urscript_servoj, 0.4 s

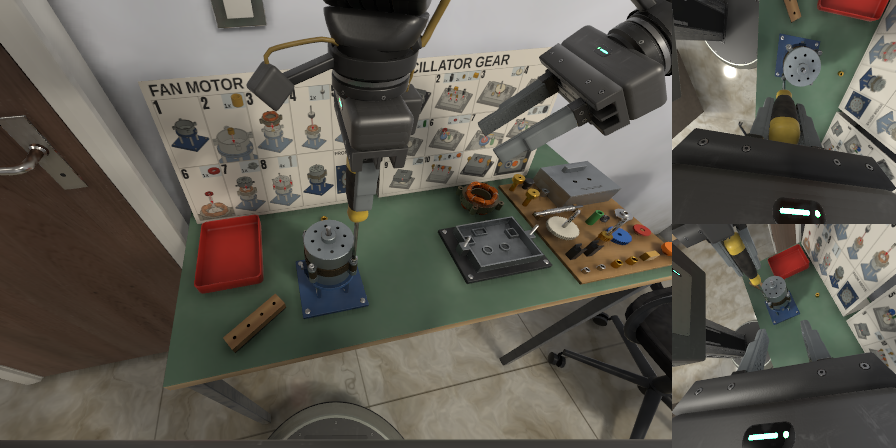R joints 130 59 -99 120 -49 44 91, 425 -196 316, 0 71 -71, 100 -1 0, 46. L joints 138 -1 -96 104 -68 45 119, 371 -28 280, 0 0 -100, 99 14 0, 29. Torso joints 617. Base. Head 0 50. Camera 127 0 508, 64 0 -77, 0 -100 0
servoj([2.2640, 1.0299, -1.7240, 2.0930, -0.8542, 0.7676, 1.5840]) # right
rq_move(149) # right
servoj([2.4172, -0.0196, -1.6741, 1.8174, -1.1947, 0.7833, 2.0826]) # left
rq_move(188) # left
set_torso([0.617])
set_base([0.000, 0.000, 0.0000])
set_head([-0.0009, 0.8731])

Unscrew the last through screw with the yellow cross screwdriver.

servoj([2.2636, 1.0302, -1.7244, 2.0921, -0.8543, 0.7679, 1.5828]) # right
servoj([2.4757, -0.0209, -1.7422, 1.8225, -1.0983, 0.8119, 1.4231]) # left
rq_move(254) # left
set_base([0.000, 0.000, 0.0001])
